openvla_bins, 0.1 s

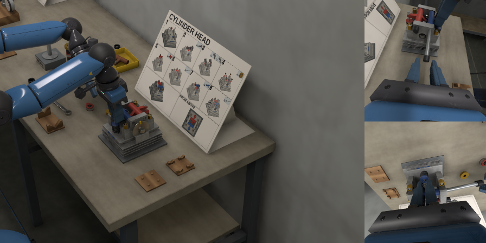R -193 -16 1808, 12 72 68, -58 -51 64, 10. L -263 -96 1929, 43 90 -10, -82 34 -45, 28. Base. Camera 2076, 1 -79 -61

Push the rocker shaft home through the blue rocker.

128 128 128 128 128 128 0 129 130 128 128 128 128 75 128 128 128
